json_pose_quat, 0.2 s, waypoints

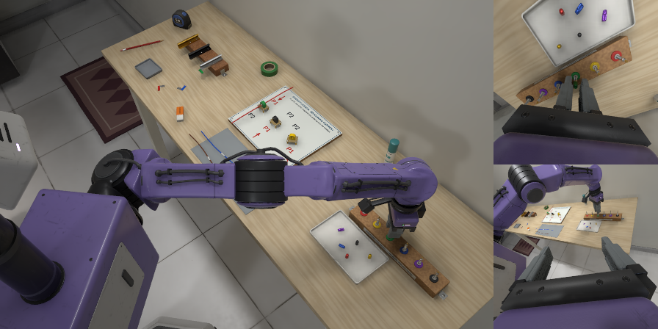R 401 -70 354, 18 88 -45, 95 -27 -17, 94. L 642 349 75, 0 0 -100, -10 99 0, 17. Camera 448 -180 1014, -16 58 -80, 98 16 -8
{"right": {"position": [0.401, -0.070, 0.354], "rotation": [0.371, -0.705, -0.475, -0.374], "gripper": 0.094}, "left": {"position": [0.642, 0.349, 0.075], "rotation": [0.001, -0.051, 0.999, -0.001], "gripper": 0.017}}

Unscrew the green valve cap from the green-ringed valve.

{"left": {"rotation": [0.000, 0.248, 0.969, -0.001]}}
